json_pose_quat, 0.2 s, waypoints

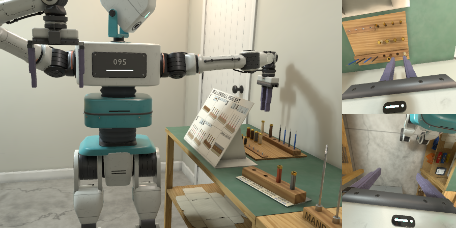R 350 -200 350, 0 0 -100, 0 100 0, 128. L -124 754 170, 0 -1 -100, -100 -8 0, 29. Base. Camera 1437 -66 486, -96 20 -21, 20 98 3
{"right": {"position": [0.350, -0.200, 0.350], "rotation": [0.001, 0.000, -1.000, -0.001], "gripper": 0.128}, "left": {"position": [-0.124, 0.754, 0.170], "rotation": [0.002, 0.734, -0.679, 0.003], "gripper": 0.029}, "base": [0.000, 0.000, 0.000]}

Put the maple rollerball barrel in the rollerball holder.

{"right": {"position": [0.350, -0.200, 0.351], "rotation": [0.000, 0.000, -1.000, 0.000]}, "left": {"position": [-0.150, 0.765, 0.153], "rotation": [0.000, 0.745, -0.667, 0.000]}}
